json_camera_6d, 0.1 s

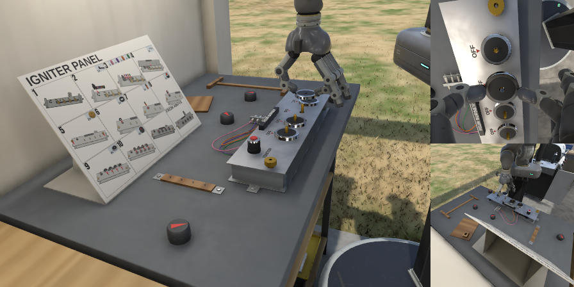R 248 -140 945, 9 89 45, 80 21 -56, 48, tips 0 -37 159, 30 100 174, 0 34 161, -30 101 174. Base. Camera 428, -8 -89 -46
{"arm": {"position": [0.248, -0.140, 0.945], "rotation": [0.592, -0.412, 0.693, 0.801, 0.210, -0.560], "gripper": 0.048, "thumb": [0.000, -0.037, 0.159], "index": [0.030, 0.100, 0.174], "middle": [0.000, 0.034, 0.161], "ring": [-0.030, 0.101, 0.174]}, "base": [0.000, 0.000, 0.000]}

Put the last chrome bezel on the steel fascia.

{"arm": {"position": [0.240, -0.126, 0.939], "rotation": [0.624, -0.395, 0.674, 0.777, 0.222, -0.589], "gripper": 0.033, "thumb": [0.000, -0.033, 0.158], "index": [0.030, 0.101, 0.173], "middle": [0.000, 0.028, 0.158], "ring": [-0.030, 0.101, 0.173]}, "base": [0.000, 0.000, 0.000]}
